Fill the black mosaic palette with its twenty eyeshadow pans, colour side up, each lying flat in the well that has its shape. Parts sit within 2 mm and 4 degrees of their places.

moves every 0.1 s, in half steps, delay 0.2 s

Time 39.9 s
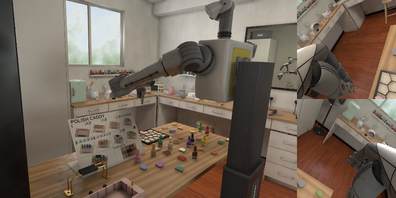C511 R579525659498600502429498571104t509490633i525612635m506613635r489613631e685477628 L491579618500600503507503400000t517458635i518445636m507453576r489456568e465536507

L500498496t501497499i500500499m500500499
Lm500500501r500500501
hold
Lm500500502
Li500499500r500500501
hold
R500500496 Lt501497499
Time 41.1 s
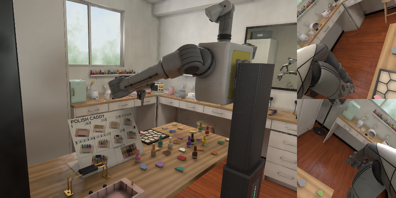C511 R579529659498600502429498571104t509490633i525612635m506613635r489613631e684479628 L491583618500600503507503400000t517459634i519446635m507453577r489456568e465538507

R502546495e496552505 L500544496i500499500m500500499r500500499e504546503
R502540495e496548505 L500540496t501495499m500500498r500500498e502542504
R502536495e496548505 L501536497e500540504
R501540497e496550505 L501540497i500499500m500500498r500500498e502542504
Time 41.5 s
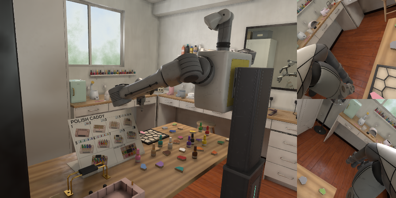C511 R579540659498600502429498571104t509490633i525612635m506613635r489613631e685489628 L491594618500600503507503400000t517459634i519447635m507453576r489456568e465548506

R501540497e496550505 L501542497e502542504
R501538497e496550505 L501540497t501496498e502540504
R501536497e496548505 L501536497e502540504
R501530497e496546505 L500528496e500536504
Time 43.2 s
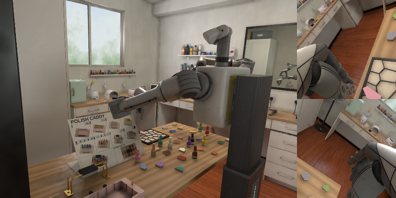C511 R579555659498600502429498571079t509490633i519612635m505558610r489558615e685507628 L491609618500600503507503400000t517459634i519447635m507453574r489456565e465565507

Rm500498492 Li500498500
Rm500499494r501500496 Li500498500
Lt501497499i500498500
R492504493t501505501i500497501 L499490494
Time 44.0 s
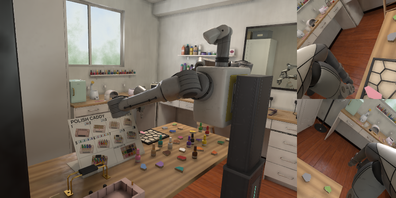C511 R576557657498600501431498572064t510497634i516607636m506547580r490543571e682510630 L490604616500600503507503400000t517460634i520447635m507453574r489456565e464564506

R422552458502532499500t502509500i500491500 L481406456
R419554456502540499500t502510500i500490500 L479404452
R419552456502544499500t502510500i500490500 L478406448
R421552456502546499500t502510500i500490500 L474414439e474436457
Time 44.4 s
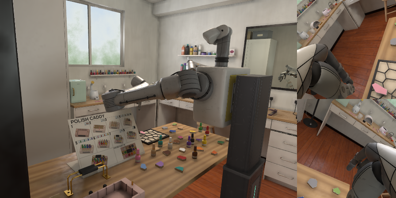C511 R560569650498600501447498585045t512509634i516594636m506547580r490543571e664526642 L486586608500600504507503400000t517460634i520447635m507453574r489456565e458554500

R421554456502548499500t501504500i500494500e351536511 L469422430
R421554456502550499500t500506499i501492499m500500499r500500499e350506500 L464434422
R422552458502550499500t499496500i500498500m500500501r499500500e354490491 L458448411
R425552459502550499500t500499500i500497500m500500501e356490478 L457464405
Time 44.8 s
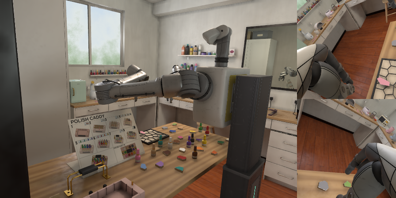C511 R542581642499600501480499598030t513519634i516583636m506547580r490543571e633539648 L479569596500600503507503400000t517460634i520447635m507453574r489456565e451542489

R425552459502552499500t500502500r500500501e363492470 L456480403
R426552461502552499500t501504500e366490459 L455490401
R426550461502550499500t500506500i500493499m500500499r501500500e372492449 L455496401
R426552461500548500500t501517497i502481496m500500497r500500497e378496439 L455498401
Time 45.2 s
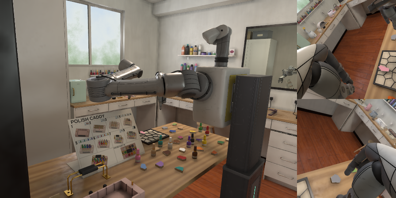C511 R525593634500600502518498598027t514520634i517580636m506547580r489543571e602537645 L469562576500600504507504400000t517460634i520447635m507453574r489456565e449534468

R427554462501546502500t500500501i500501500m500501500r500500499e385498431 L456500403
R430558463501544502500t499496501r500500501e389500422 L456500403
R433564466501542502500m500500502e396508413 L456500403
R440570469501538502500r500500501e413518411 L456500403498500501500
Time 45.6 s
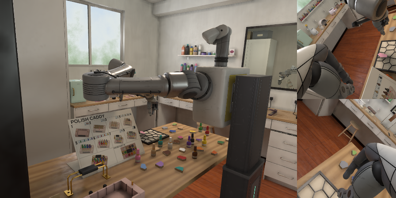C511 R510604627502600502549497587011t515530633i518568634m507547578r489543570e575535633 L459562557500600504507504400000t517460634i520447635m507453574r489456565e452528443

R451574477499532503500e431542415 L457502405
R466572484499526503500e450552425 L459504408
R485564493499518503500 L463506411
R495546496499510503500 L466504421
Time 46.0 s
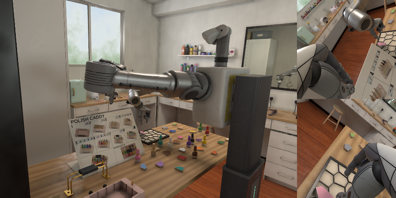C511 R495621620503600502574496567024t514523634i517579635m507547580r489543571e555540615 L447563534500600503507503400000t517460634i520447635m507453574r489456565e461517422

R502522499 L473502437
R504504503501500502500 L484502459
L494500481
hold
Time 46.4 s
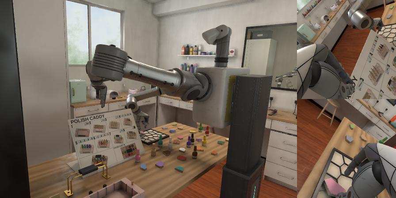C511 R493629620503600502579497562024t514523634i517579635m507547580r489543571e550547607 L439564518500600503507503400000t517460634i520447635m507453574r489456565e471505411

hold
hold
hold
hold
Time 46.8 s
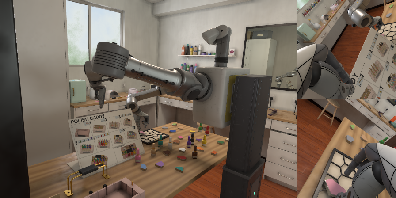C511 R493629620502600502579497562024t514523634i517579635m507547580r489543571e550547607 L438564517500600503507503400000t517460634i520447635m507453574r489456565e473503410

R506498499 L505498502
L506498503
hold
L504498500
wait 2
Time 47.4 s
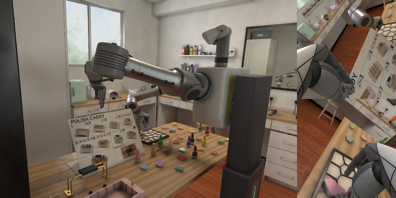C511 R493629620502600502579497562024t514523634i517579635m507547580r489543571e551547608 L438565518500600503507503400000t517460634i520447635m507453574r489456565e472504410

R503506501
R501516502
R500526500499498503500
R501532502
R501532502
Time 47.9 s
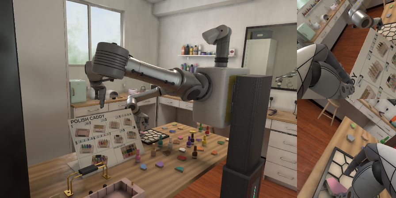C511 R493632620502600502578497562024t514523634i517579635m507547580r489543571e550548606 L439565517500600503507503400000t517460634i520447635m507453574r489456565e472503410

R503526501 Li500497500
R504514498 Li500497500
R504502500 Li500497500
R504498500 Li500498500
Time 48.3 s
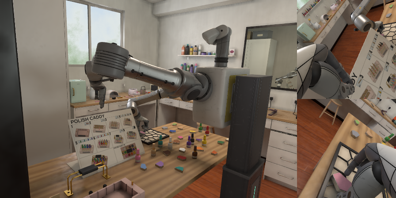C511 R492639620502600501578498562024t514523634i517579635m507547580r489543571e549552603 L438565517500600503507503400000t517460634i520447635m507453574r489456565e472503410

Rt500502500
Rt501506500i499497500
Rt501506500i499496500
Rt501505500i500495500
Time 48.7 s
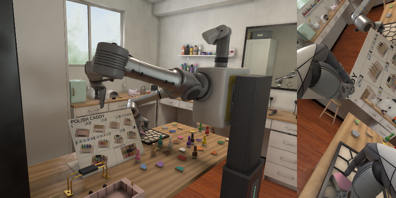C511 R492639620501600502578498562023t514523634i517579635m507547580r489543571e549553603 L439565517500600503507503400000t517460634i520447635m507453574r489456565e472503410

Rt501505500i500495500
Rt501504500i500495500
Rt500500499i500499500
Rt500505499i501495499m500500499r500500499
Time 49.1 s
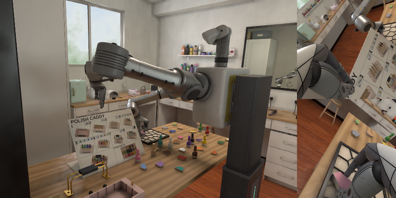C511 R492639620501600502578498562015t515530635i516574636m507547580r489543571e549553603 L438565517500600503507503400000t517460634i520447635m507453574r489456565e472503410

Rt500510497i501490497m500500497r500500497
Rt501513497i501487497m500500496
Rt501512497r500500497
Rt501513497i502487497m500500497r500500497
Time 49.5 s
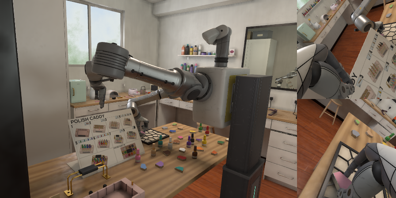C511 R492639620501600502578498562013t515531634i516573635m507547578r489543569e549553603 L438565517500600503507503400000t517460634i520447635m507453574r489456565e472503410

Rt501513497m500500497r500500497
Rt501514496m500500497r500500497
Rt501514496m500500497r500501497
Rt501514496i502487496m500500497r500501497
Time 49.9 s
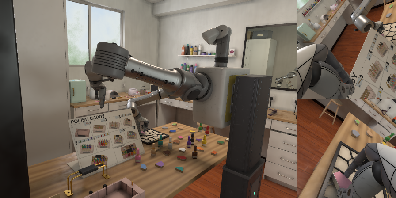C511 R492639620501600502578498562012t515531634i517572635m507547574r489543566e549553603 L439565517500600503507503400000t517460634i520447635m507453574r489456565e472503410

R504482500500498500500t501513496m500500497r500501497
R504460500500494500500t501513496m500500497
R503444501500484500500t501513496m500501498r500501498
R504434498500472500500t501514497m500501498
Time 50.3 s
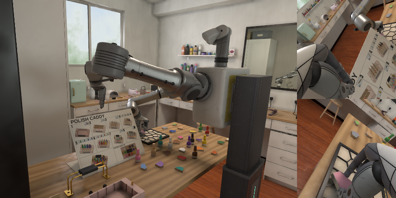C511 R492637620501600502577498563012t515531634i517572635m507547570r489545562e550552604 L438565517500600503507503400000t517460634i520447635m507453574r489456565e472503410

R503424496500460500500t501514497m500501499r499502499
R500420496499450498500t501514497m500501499
R496456493499442498500t501514496
R492508490499440498500t501514496
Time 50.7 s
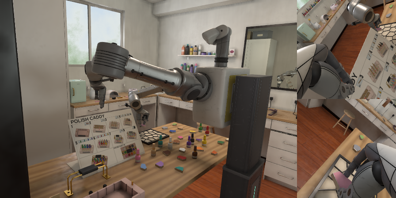C511 R492622620500600503559498580013t515531634i517572635m507548568r489546560e553541613 L439565517500600503507503400000t517460634i520447635m507453574r489456565e472503410

R494548489499444498500t501514496
R497564495500452500500t501513496
R501564497498462501500t501513496e513536507
R504554498498474501500t501513496
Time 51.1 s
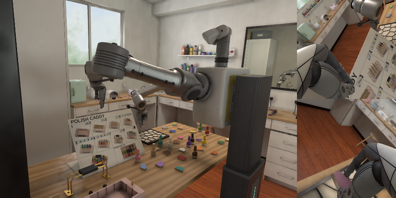C511 R490623618501600503525497597013t515531634i517572635m507549568r488547560e557535618 L439565517500600503507503400000t517460634i520447635m507453574r489456565e472503410

R504534500499486503500t501514497
Rt501514497
Rt501514497
Rt501514496
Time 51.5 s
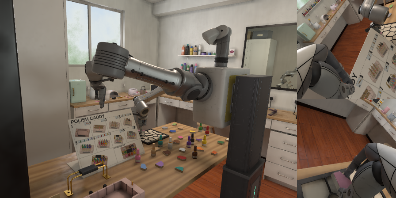C511 R490635618500600502503498600013t515531634i517572635m507549568r488547560e559541619 L439564518500600503507503400000t517460634i520447635m507453574r489456565e472503410

Rt501514496
R503502501t501514496i501487497
R500504500500502500500t501513496
R499508498t501513496
R499510498500502500500t501513496i502486496
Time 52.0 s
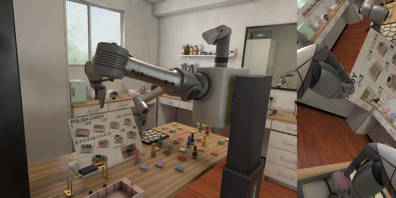C511 R490635618500600502503498600013t515531634i517572635m507549568r488547560e559541619 L438565517500600503507503400000t517460634i520447635m507453574r489456565e472503410

R502512499t501513496
R503512501t501513496
R503508501501500502500t501514497
R503504501t501512497i501488497
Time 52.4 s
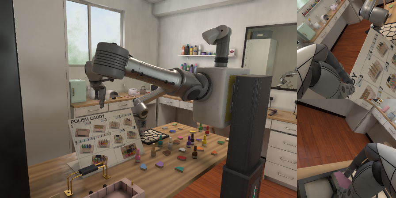C511 R490638618500600502505498600013t515531634i517572635m507549568r488547560e558543618 L438565517500600503507503400000t517460634i520447635m507453574r489456565e472503410

R504502498t500506499i500495499
Rt500500499i500501500
Rt500499500
R503498501i501500500
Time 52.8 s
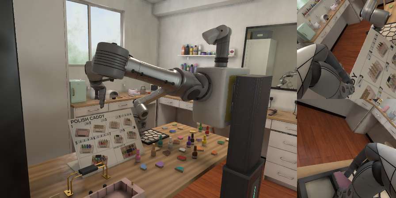C511 R489640618500600502505498600014t515531634i516572635m507549568r488547560e558544617 L439565517500600503507503400000t517460634i520447635m507453574r489456565e472503410

Rt500499500i501500500
Rt500499500i500502500
Rt500498500i500503500
Rt500498500i500502500m500500501r500499501
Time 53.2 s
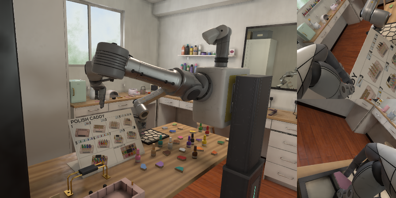C511 R489640618500600502505498600016t515529634i517574635m507549568r488547560e558544617 L439565517500600503507503400000t517460634i520447635m507453574r489456565e472503410

Rt500497500m500499506r500498505
Rr501497507
Rm500500506r501498507
Rt500499500i499500500m500500506r500499506
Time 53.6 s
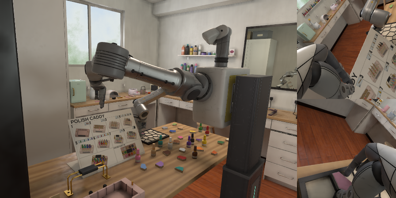C511 R489640618500600502505498600020t515527634i517577635m507548570r488546562e558544617 L438565517500600503507503400000t517460634i520447635m507453574r489456565e472503410

Rm500499506r500500504
hold
Rm500500502
R503490501
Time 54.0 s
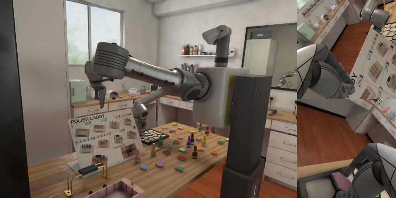C511 R489640618500600502505498600021t514525634i516577635m507547578r489544570e558544617 L439565517500600503507503400000t517460634i520447635m507453574r489456565e472503410

R503478501
R504472500
R504470500
R502480499
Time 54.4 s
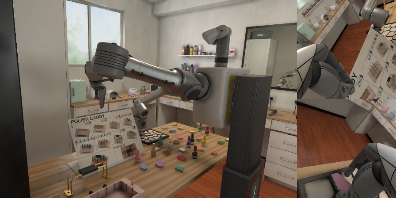C511 R489638618500600502505498600021t514525634i516577635m507547580r489544571e558543618 L438565517500600503507503400000t517460634i520447635m507453574r489456565e472503410

R502492499
hold
hold
R503496501 L504496500
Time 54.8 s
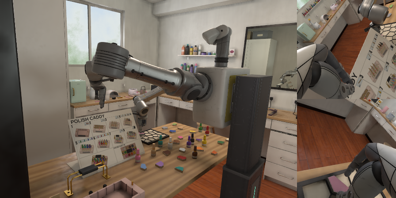C511 R490634618500600502505498600021t514525634i516577635m507547580r489544571e558540619 L439565517500600503507503400000t517460634i520447635m507453574r489456565e472503410

R503488501e498494496 L504488500e495496503
R503474501e498480496 L504474500e493482504
R504460500e497466495 L504460500e493468504
R504450498e498458496 L504450500e495462503
R504442500e497452499 L504440500e496460505
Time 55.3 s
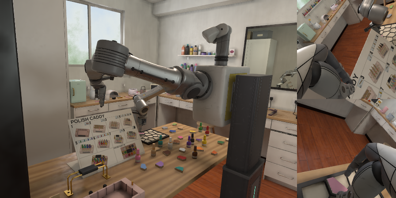C511 R489631618500600502505498600021t514525634i516577635m507547580r489544571e559538619 L438562518500600503507503400000t517460634i520447635m507453574r489456565e472501410

R503448501e497458499 L502448499e496466505
R503460501e498466496 L502458499e493472504
R503460501e497466495 L503460501e493470504
R502456499e497460495 L504456500e493464504
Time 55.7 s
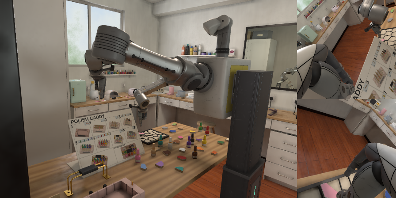C511 R490620618500600502505498600021t514525634i516577635m507547580r489544571e559527620 L439551517500600503507503400000t517460634i520447635m507453574r489456565e473491410

R504454500e497460495 L504454500e495462503
R504454500e497460495 L504456500e495464503
R503458501e497462495 L504458500e493466504
R503466501e495468491 L504464500e493466504
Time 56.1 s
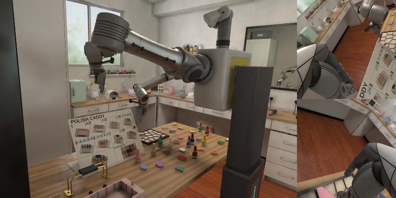C511 R489611618500600502505498600021t514525634i516577635m507547580r489544571e559518619 L438542517500600503507503400000t517460634i520447635m507453574r489456565e473481410

R503478501e496480493 L504478500e495480503
Le495498503
R504498498 L502496499
hold
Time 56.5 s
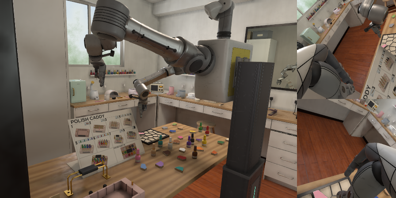C511 R489604618500600503505498600021t514525634i516577635m507547580r489544571e559510619 L439535517500600503507503400000t517460634i520447635m507453574r489456565e472473410

hold
hold
R504498500
R512500498498506501500
R530508497492514502500e503492505
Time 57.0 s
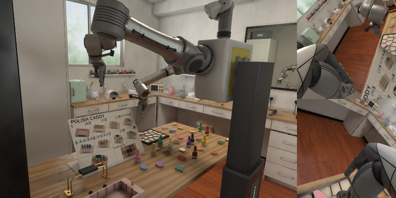C511 R489604618500600502505498600021t514525634i516577635m507547580r489544571e559510619 L438535517500600503507503400000t517460634i520447635m507453574r489456565e472473410

R553514496486526503500e510480515
R575516495480540504500e517474523
R599518494477556504500e523468529
R622518495478572501500e525460530
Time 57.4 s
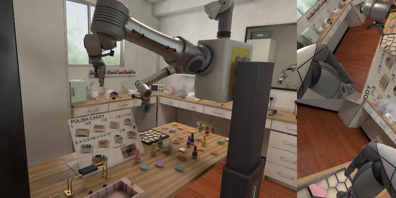C511 R497607616497600495520505598021t514525634i516577635m507547580r489544571e560508621 L438535517500600503507503400000t517460634i520447635m507453574r489456565e472473410

R642512498479586495500e533460535
R652502499484598491500e538458536 L504498500
R654494498490608485500e540454535
R648484496497610481500e541454530 Le493504504
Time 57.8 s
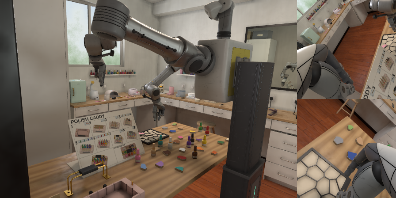C511 R524611614489598485569519570021t514525634i516577635m507547580r489544571e567499628 L439535517500600503507503400000t517460634i520447635m507453574r489456565e472473410

R636480494504608477500e543462529
R617476493507598476500e538468523
R594476492508582477500e533474518
R569480492506564481500e526482513
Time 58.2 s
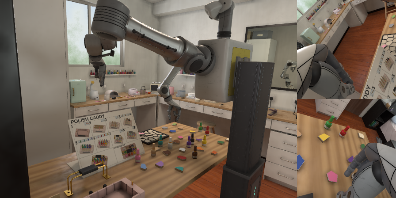C511 R551608612490599492599510507021t514525634i516577635m507547580r489544571e576489635 L439535518500600503507503400000t517460634i520447635m507453574r489456565e472473410

R541486496502540487500e515488507 Li500498500
R520494498501518493500
hold
hold
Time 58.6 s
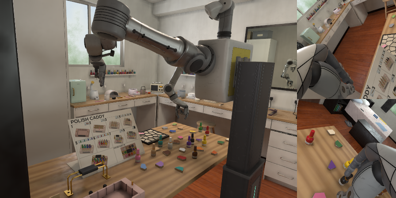C511 R567604611502600499591498459021t514525634i516577635m507547580r489544571e582483638 L439535517500600503507503400000t517460634i520447635m507453574r489456565e472473410

hold
R504516500500502500500t500499500i500501500e506526506
R504536500500506500500t499495500i500504500e517550514
R504548500500514500500t499492500i500507500e523566517
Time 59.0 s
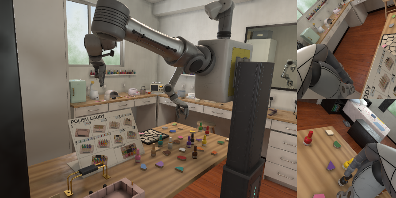C511 R567604611502600499591497458021t514525634i516577635m507547580r489544571e582484638 L438535517500600503507503400000t517460634i520447635m507453574r489456565e472473410

R504552500500524500500i500506500e532570517
R504558498501534502500e545578519
R504564500501540502500e544578515
R504562500501540502500
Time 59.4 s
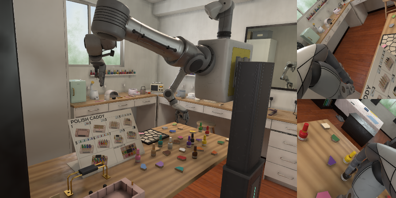C511 R567615611503600498584497446031t513518634i516584635m507547580r489544571e587496641 L439535518500600503507503400000t517460634i520447635m507453574r489456565e472473410

R504558498499536503500
R502550499499526503500
R503538501501518502500
R503522501
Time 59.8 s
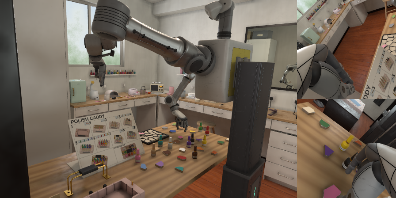C511 R568629610503600498566496425032t513517634i516584635m507547580r489544571e595511642 L439535517500600503507503400000t517460634i520447635m507453574r489456565e472473410

hold
hold
hold
R502510499
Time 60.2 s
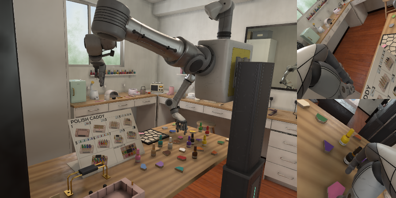C511 R567633611502600498562497421032t513517634i516584635m507547580r489544571e597516642 L439535518500600503507503400000t517460634i520447635m507453574r489456565e472474410

R500522500
R500532500499498503500
R500534500
R502530499
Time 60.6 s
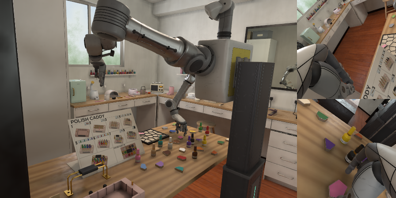C511 R567636611502600498562497422032t513517634i516584635m507547580r489544571e596518641 L439535517500600503507503400000t517460634i520447635m507453574r489456565e472474410

R500522500
R502512499
hold
hold
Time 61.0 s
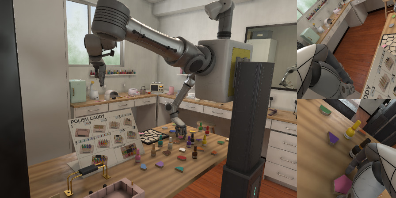C511 R567642611501600498562497422032t513517634i516584635m507547580r489544571e595524639 L439535517500600503507503400000t517460634i520447635m507453574r489456565e472474410

Rt500503500i500498500
Rt501506500i500495500
Li500497500
Rt501504500i500495500 Li500497500
Rt501503500i500495500 Li500497500
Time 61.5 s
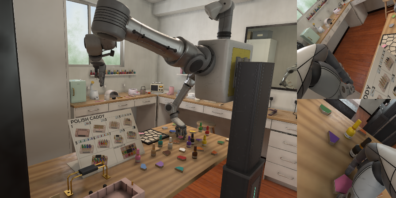C511 R567643611501600498562498422027t514521634i516581635m507547580r489544571e595524639 L439535517500600503507503400000t517460634i520447635m507453574r489456565e472474410

Ri500495500 Li500498500
Rt499500500i500499500
Rt500506499i501494499m500500499r500500499
Rt501511498i502489498m500500496r500500497
Rt501514497i502486497
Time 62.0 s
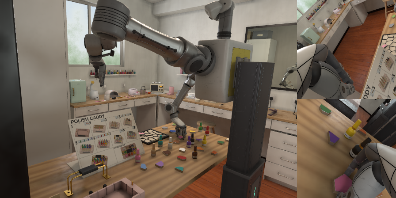C511 R567643611501600498562498422023t514523634i516577636m507547580r489544571e595524639 L439535517500600503507503400000t517460634i520447635m507453574r489456565e472474410

Rt501513497i501487497m500500497r500500497
Rt501515497i501486497m500500497r500500497
Rt501514497m500500497r500500497
Rt501514497m500500497r500500497
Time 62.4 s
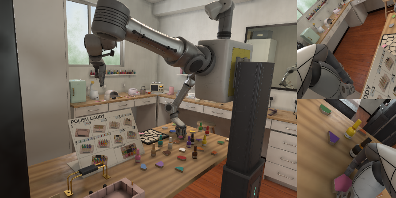C511 R567643611501600498562498422021t514525634i517576635m507547576r489544567e595524639 L439535517500600503507503400000t517460634i520447635m507453574r489456565e472474410

Rt501514497m500500497r500501497
R503496501t501514497m500500497r500501497
R502476499500502500500t501514497m500500497r500501497 Li500497500
R499452498500506500500t501514497m500501497r500501498 Li500497500
